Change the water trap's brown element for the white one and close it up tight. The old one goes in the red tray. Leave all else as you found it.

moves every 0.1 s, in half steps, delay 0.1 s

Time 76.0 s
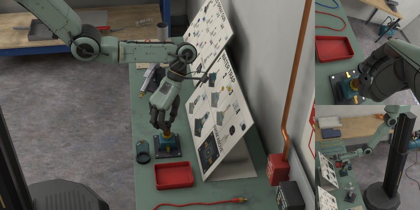C540 R506772554500600501432500427029t520531648i531580650m508580650r487548579e440698574

R500500500500498500500t500506499i500499499m500499499r500500498
Rt501512498i499496499m500496498r500500496
R498502501500488500500t501513497i499495499m500495498
R498500501500458500500t501513497i499494499m500494498r500500496
R499500498500430500500r500500497
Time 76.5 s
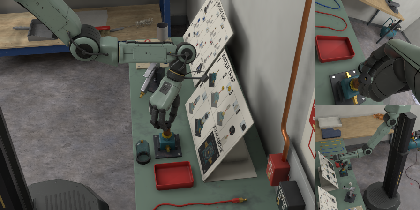C540 R506772554499600501439500421026t520534648i530579649m508579649r487548576e435701574

R499500498500418497500r500500497
R499500498500414497500m500494498r500501497
R500502500499414498500r500501497
R500502500499416498500
R500500500500418497500r500501497
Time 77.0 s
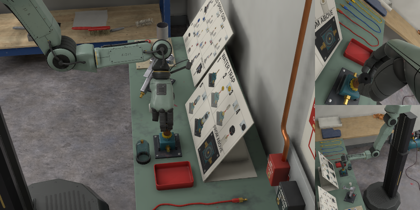C540 R506772554499600501512501401026t520533648i530578649m508578649r487549571e411711573

R500500500500422497500
R500500500500428497500
R500500500500434497500r499502499
R500500500500438497500
R500500500500442497500
